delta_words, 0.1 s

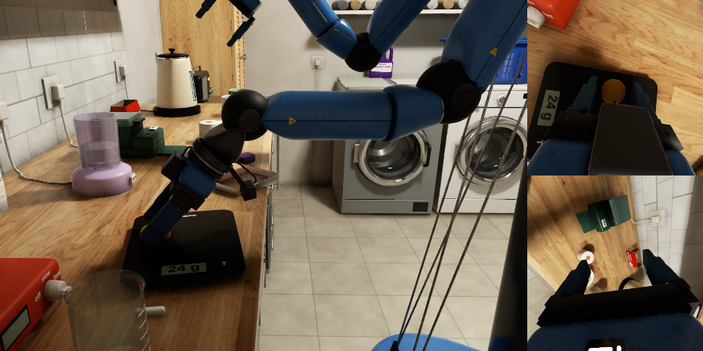R -121 19 1206, -67 74 5, -73 -67 12, 94. L -173 299 630, -66 74 -11, -16 0 99, 62. Camera 338, 0 33 94, 100 1 0

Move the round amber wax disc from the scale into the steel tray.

R right 0 L right 0 tipaway 0 close 40
